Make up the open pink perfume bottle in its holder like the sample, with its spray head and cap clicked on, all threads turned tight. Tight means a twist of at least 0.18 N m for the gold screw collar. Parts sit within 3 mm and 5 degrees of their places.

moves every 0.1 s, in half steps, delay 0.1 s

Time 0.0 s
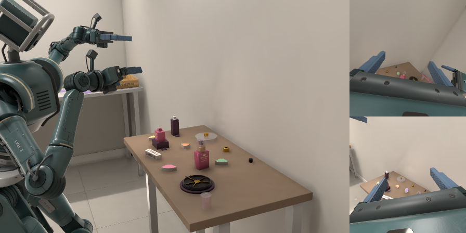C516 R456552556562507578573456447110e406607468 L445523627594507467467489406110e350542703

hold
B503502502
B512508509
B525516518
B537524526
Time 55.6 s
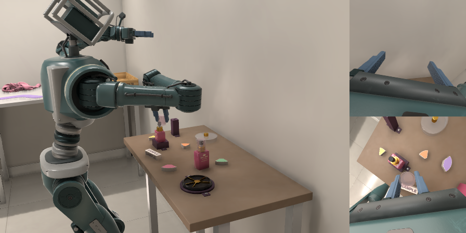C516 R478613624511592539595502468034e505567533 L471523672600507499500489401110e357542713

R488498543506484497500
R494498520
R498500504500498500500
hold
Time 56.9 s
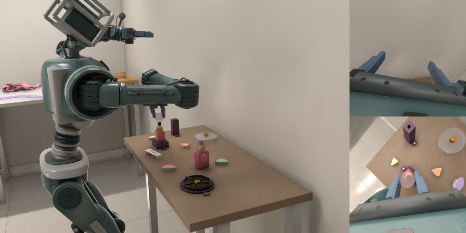C516 R475615640510590542598500478034e505569550 L471523672600507499500489401110e357542713

R500538500
R501534498
R501530498
R500528500
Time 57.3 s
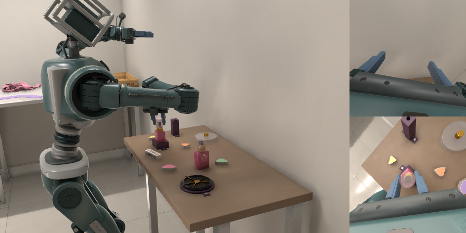C516 R475623640510590543598500478034e504574550 L471523672600507499499489401110e356542713

R500528500
R500534500
R500536500
R500532500497500501500
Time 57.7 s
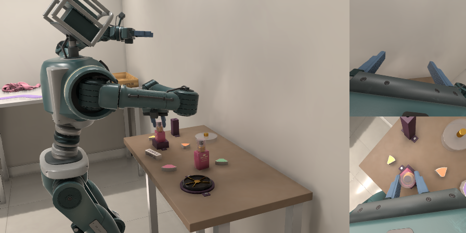C516 R475625640510589544598500478034e504575549 L471523672600507499499490401110e357542713

R500520500
R500508500
R500498500
R500490500
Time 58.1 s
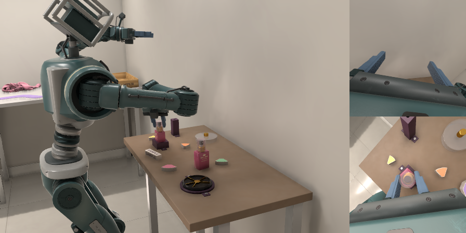C516 R475625640510589544598500478034e504575549 L471523672600507499500489401110e357542713

hold
hold
hold
hold
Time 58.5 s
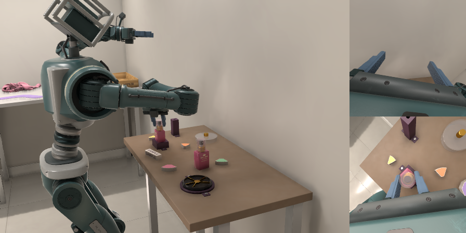C516 R475624640510590543598500478034e504575550 L471523672600507499500489401110e356542713

R500502500
R500506500
hold
R501502498500500500516
hold
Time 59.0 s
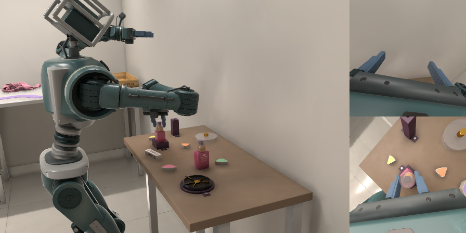C516 R475625640510590543598500478036e504575550 L471523672600507499499489401110e356542713

hold
hold
R498496499
R496480491e505478496
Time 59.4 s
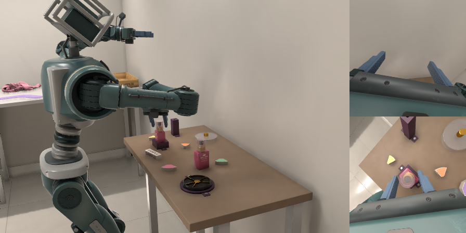C516 R475625640510590543598500478050e504575549 L471523672600507499499489401110e357542713

R495458479500500500540e507472483
R497436464500500500540e508460473
R499424452500500500540e508456459
R508428439500500500540
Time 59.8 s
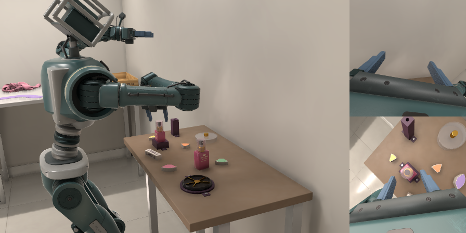C516 R474615634510590543598500478068e505570546 L471523672600507499499489401110e356542713

R517436434499500502538
R518452441
R514468457
R507484479
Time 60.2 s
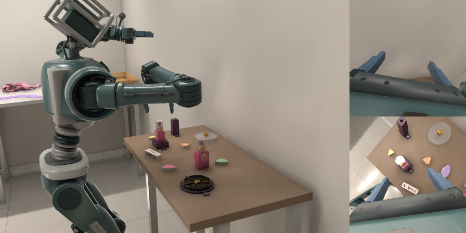C516 R477603622509590543598500478104e506563533 L471523672600507499499489401110e356542713

hold
R500500500
hold
hold
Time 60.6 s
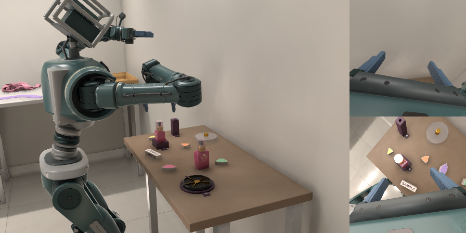C516 R478602620509590543598500478110e505562530 L471523672600507499499489401110e356542713

hold
hold
hold
hold
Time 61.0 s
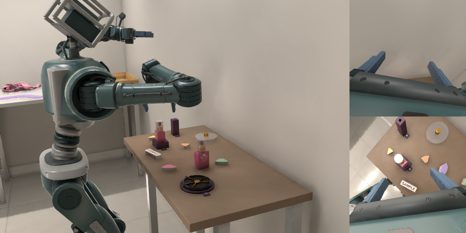C516 R478602620509590543598500478110e505562530 L471523672600507499499489401110e356542713

hold
hold
hold
hold
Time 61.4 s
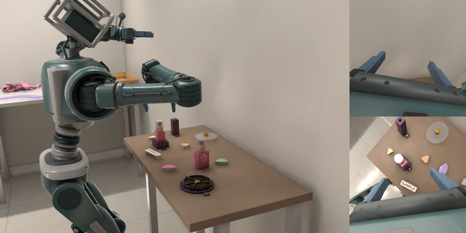C516 R478602620509590543598500478110e505562530 L471523672600507499499489401110e356542713

done
